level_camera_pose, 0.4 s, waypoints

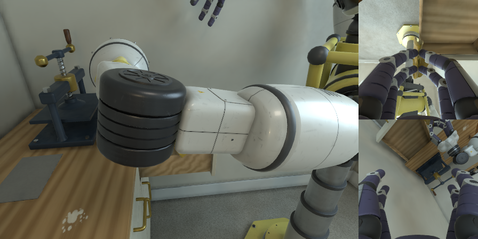R 87 -11 1031, -56 82 -8, -41 -36 -84, 202, tips 29 -117 235, 29 116 235, -29 116 235, -29 -116 235. L -16 420 746, 54 84 6, -11 0 99, 1, tips 29 14 235, 29 -12 236, -29 -14 233, -29 13 233. Camera 1350, -1 46 89, 100 1 0
R522497508444582492459464416202t500500500i500500500m500500500r500500500 L496605437554584506489500599001t500500500i500500500m500500500r500500500

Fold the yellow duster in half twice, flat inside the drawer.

L496607436554584506489500599000t500491497i500514494m500504499r500495498
